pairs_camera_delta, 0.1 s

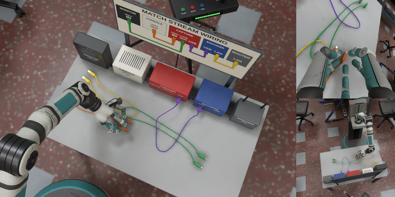R -121 112 1376, 60 54 58, -66 75 -1, 36, tips 0 -26 147, 24 -8 146, 15 21 146, -15 20 146, -25 -8 147. Base. Camera 1403, 0 -30 -95

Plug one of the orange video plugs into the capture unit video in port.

position x=+1 y=+4 z=+3 rotation rx=-0.1 ry=+0.2 rz=+0.5 grip=+1 thumb thumb_x=+0 thumb_y=+0 thumb_z=+0 index index_x=+0 index_y=+0 index_z=+0 middle middle_x=+0 middle_y=+0 middle_z=+0 ring ring_x=+0 ring_y=+0 ring_z=+0 little little_x=+0 little_y=+0 little_z=+0 | base forward=+0 left=+0 turn_left=+0.0
